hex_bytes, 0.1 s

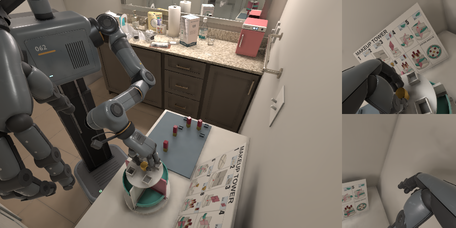R -142 191 153, 15 97 18, 24 14 -96, 96, tips 17 -13 122, 29 106 123, 6 107 125, -18 107 121. L -80 555 341, -1 100 -1, -95 -1 30, 24, tips 17 -27 123, 25 -67 124, 6 -67 124, -13 -40 67. Camera 769, 2 68 74, 100 -3 0

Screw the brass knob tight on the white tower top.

8008008008008008000008008008008008008008008008008008008008057FE815800800800CBF80080980E8087E680280081E800800800800
